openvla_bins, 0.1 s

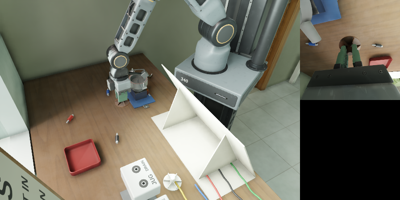R -118 -14 943, -1 75 66, 45 59 -67, 15. Base. Camera 722, 1 -75 -66

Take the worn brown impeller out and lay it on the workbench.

126 141 135 128 128 128 1 128 128 128
